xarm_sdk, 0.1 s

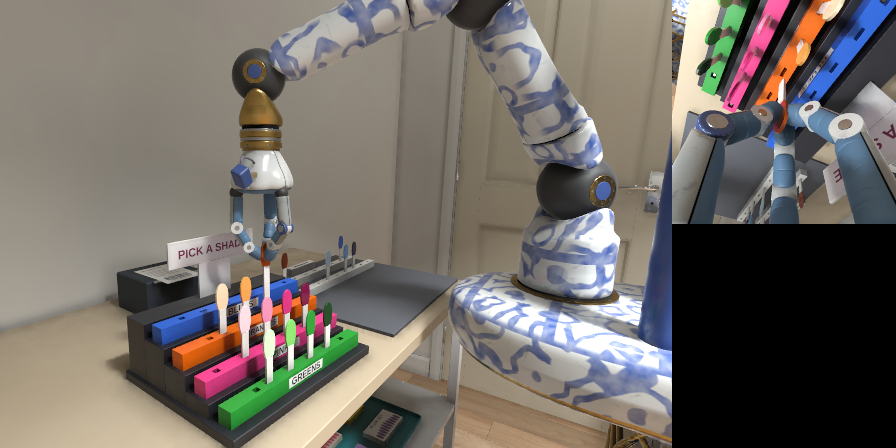R 437 321 174, -4 1 -100, 100 -5 -4, 0, tips 0 -9 146, 5 4 145, -5 4 146. Base. Camera 28 758 325, 53 -83 -18, -84 -55 3
arm.set_servo_cartesian([437.1, 321.0, 173.5, -177.7, -0.3, 87.1])
arm.set_gripper_position(0)
arm.move_thumb(0.0, -9.2, 145.8)
arm.move_index(5.3, 4.2, 145.1)
arm.move_middle(-5.4, 3.7, 145.7)
base.move(0.0, 0.0, 0.0)

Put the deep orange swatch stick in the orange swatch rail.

arm.set_servo_cartesian([436.2, 324.2, 160.7, -177.7, -0.6, 87.2])
arm.set_gripper_position(83)
arm.move_thumb(0.0, 9.5, 135.0)
arm.move_index(-15.2, -8.7, 129.3)
arm.move_middle(14.7, -11.1, 129.6)
base.move(-0.1, 0.0, 0.0)
